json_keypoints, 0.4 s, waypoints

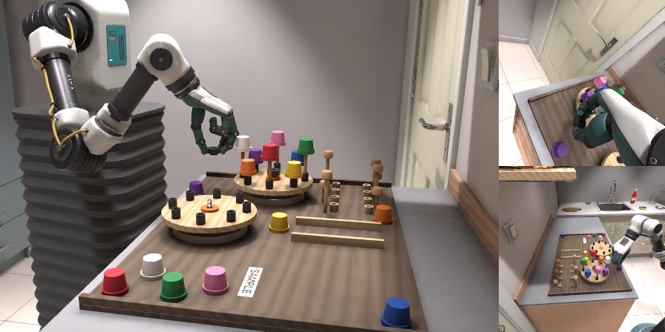R 476 -233 107, 0 -1 -100, 75 66 0, 21, tips 15 29 124, 24 64 125, 6 66 125, -10 41 58, -21 40 52. Base. Camera 931 -1172 350, -35 90 -26, 93 37 0
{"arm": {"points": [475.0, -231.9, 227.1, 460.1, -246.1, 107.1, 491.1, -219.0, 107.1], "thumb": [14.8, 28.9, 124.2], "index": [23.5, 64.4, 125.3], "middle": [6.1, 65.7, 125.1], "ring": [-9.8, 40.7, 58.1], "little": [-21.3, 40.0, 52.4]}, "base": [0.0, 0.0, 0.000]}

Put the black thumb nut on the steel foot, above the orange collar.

{"arm": {"points": [497.1, -282.4, 270.2, 487.4, -291.8, 150.2, 507.5, -274.2, 150.2], "thumb": [15.8, 38.9, 122.2], "index": [22.6, 58.9, 123.7], "middle": [6.1, 62.3, 124.0], "ring": [-9.8, 41.5, 56.6], "little": [-21.2, 40.6, 51.7]}, "base": [-0.1, 0.1, 0.000]}
